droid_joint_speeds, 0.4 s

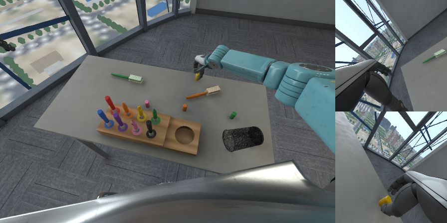R joints 66 31 -81 55 46 -35 41, 656 -267 47, 5 0 -100, 100 3 5, 37, tips 15 21 124, 21 73 126, 4 73 126. L joints 44 56 -12 97 60 -76 4, 560 410 308, 14 -3 -99, -98 17 -14, 96, tips 15 12 123, 21 -106 124, 4 -106 125. Torso joints 327. Base. Head -10 60. Camera 127 -12 617, 50 -9 -86, -18 -98 0

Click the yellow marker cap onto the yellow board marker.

[-0.01, -0.05, -0.07, -0.11, 0.03, 0.09, 0.01, 0.78, 0.002, 0.016, -0.001, 0.000, -0.020, 0.000, 0.000, -0.016, -0.001, 0.00, 0.00, 0.00, 0.00, 0.00, 0.00, 0.00, 0.00, 0.000, 0.000, 0.000, 0.000, 0.000, 0.000, 0.000, 0.000, 0.000, 0.000, 0.000, 0.000, 0.000, 0.00, 0.00]
